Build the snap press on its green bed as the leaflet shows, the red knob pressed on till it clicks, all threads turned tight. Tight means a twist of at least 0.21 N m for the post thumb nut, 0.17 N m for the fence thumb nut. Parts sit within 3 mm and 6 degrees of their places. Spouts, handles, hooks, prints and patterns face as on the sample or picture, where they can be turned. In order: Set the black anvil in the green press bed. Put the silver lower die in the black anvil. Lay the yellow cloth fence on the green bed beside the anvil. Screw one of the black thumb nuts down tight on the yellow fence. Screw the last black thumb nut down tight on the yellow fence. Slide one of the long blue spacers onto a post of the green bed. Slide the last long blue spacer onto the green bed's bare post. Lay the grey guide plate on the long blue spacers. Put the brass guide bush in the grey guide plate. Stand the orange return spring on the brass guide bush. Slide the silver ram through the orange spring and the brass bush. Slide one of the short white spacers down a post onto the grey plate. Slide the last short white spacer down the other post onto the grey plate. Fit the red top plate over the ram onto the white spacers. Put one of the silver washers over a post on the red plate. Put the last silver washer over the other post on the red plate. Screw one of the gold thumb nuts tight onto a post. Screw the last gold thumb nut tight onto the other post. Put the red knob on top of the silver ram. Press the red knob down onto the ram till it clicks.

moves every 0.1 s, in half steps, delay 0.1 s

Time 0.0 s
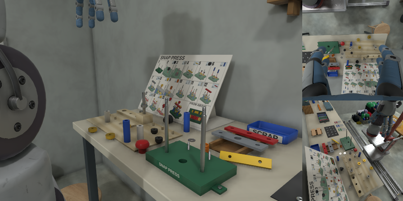C513 R463481402500600500441500581126t518426647i518574647m482574647r482426647e446408309

hold
R505504505t500504500i500496500m500496500r500504500
R510512510t500507500i500493500m500493500r500507500
R520522521t500510500i500490500m500490500r500510500
R530532531t500510500i500490500m500490500r500510500
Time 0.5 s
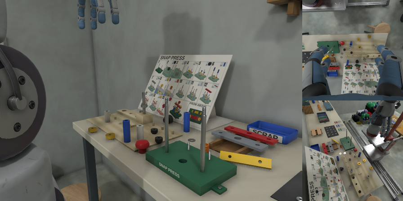C513 R464482403500600500441500581120t518432647i518568647m482568647r482432647e446408310

R540544541498500502500t500509500i500490500m500490500r500510500
R548554548t500506500i500490500m500490500r500510500
R553560555497498505500t500505500i500489500m500489500r500511500
R558560556495498507500t500505500i500489500m500489500r500511500
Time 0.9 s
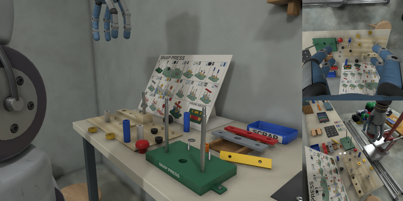C513 R473491411499600499441500581097t518443647i518555647m482555647r482445647e449408320

R558560558494498509500t500507500i500489500m500489500r500511500
R558560556492498510500t500508500i500489500m500489500r500511500
R556562557492496510500t500508500i500489500m500489500r500511500
R558560556492496510500t500508500i500489500m500489500r500511500
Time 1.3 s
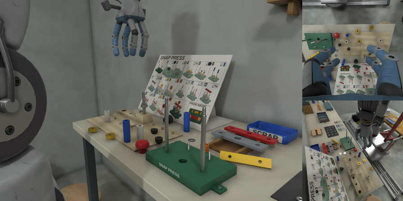C513 R484504423492599493439500580075t518451647i518542647m482542647r482458647e457413339

R556560557494498511500t500508500i500495500m500495500r500505500
R558562558492498512500t500508500i500495500m500495500r500505500
R556564557492498510500t500509500i500496500m500496500r500504500
R555566555492498510500t500501499i500498499m500498499r500502499
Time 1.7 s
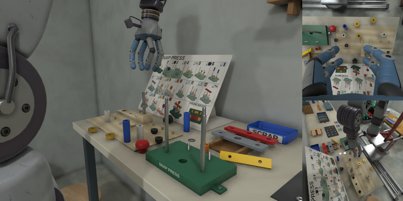C513 R495516434484598487438500578057t518461647i518534647m482534647r482466647e468422357

R553568551494498509500t500513497i500479494m500479494r500521494
R550572547494498509500t500502500i500499500m500499500r500501500
R545576544493498507500t500502500i500499500m500499500r500501500
R542582541495498507500t500499501i500509502m500509502r500491502
